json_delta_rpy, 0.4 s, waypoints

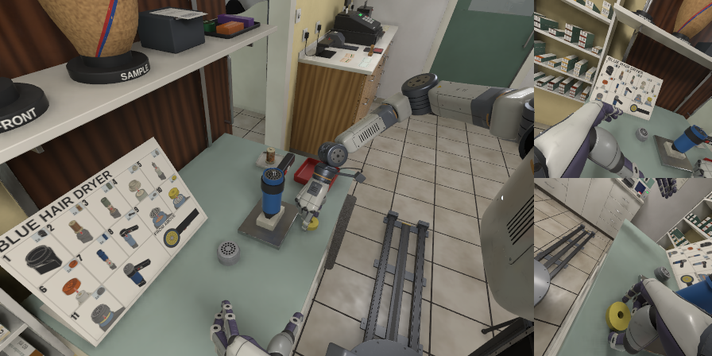R 482 -145 18, 0 0 -100, 17 98 0, 38, tips 15 11 124, 15 84 125, 6 43 67, -10 41 58, -21 39 53. L 449 275 233, 30 -82 -49, -94 -34 0, 96, tips 15 12 123, 21 -106 124, 4 -106 125, -13 -107 122, -28 -104 102. Base. Camera 364 458 688, 32 -70 -64, -90 -44 3

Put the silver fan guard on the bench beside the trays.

{"right": {"position": {"x": 0.4, "y": -0.1, "z": 20.2}, "grip": 0.37, "thumb": {"thumb_x": 0.5, "thumb_y": 5.7, "thumb_z": 0.0}, "index": {"index_x": 0.0, "index_y": -5.6, "index_z": 0.0}, "middle": {"middle_x": 0.0, "middle_y": -0.2, "middle_z": 6.3}, "ring": {"ring_x": 0.0, "ring_y": -0.3, "ring_z": 6.1}, "little": {"little_x": 0.3, "little_y": -0.3, "little_z": 5.5}}, "base": {"forward": 0.0, "left": -0.2, "turn_left": 0.0}}
